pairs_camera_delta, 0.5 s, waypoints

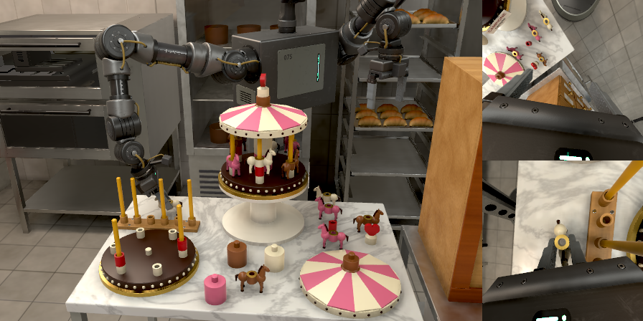R -229 134 1480, 48 76 42, 18 39 -90, 25. L 411 -171 1345, 2 92 40, 83 -24 51, 110. Base. Camera 755, -2 -92 -40

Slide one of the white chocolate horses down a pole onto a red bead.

R: position x=-1 y=-67 z=-30 rotation rx=+0.2 ry=+0.0 rz=+0.0 grip=-3 | L: position x=+0 y=+0 z=+0 | base forward=+0 left=+0 turn_left=+0.0
